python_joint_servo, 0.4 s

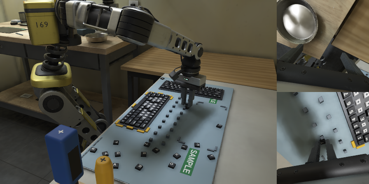R joints 87 67 -110 94 -93 68 -3, 427 -383 33, 0 0 -100, -50 86 0, 18. L joints 125 87 -107 135 -75 101 -70, 279 316 236, 0 0 -100, 87 -50 0, 110. Torso joints 373. Base. Camera -3 -1070 452, 29 86 -43, 95 -32 0
right.servo_j([1.520, 1.168, -1.920, 1.636, -1.615, 1.179, -0.047])
right.gripper.move(0.018)
left.servo_j([2.181, 1.514, -1.861, 2.363, -1.316, 1.771, -1.221])
left.gripper.move(0.110)
torso.move(0.373)
base.move(0.000, 0.000, 0.000)

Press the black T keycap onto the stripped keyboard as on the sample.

right.servo_j([1.488, 1.152, -1.926, 1.615, -1.624, 1.144, -0.049])
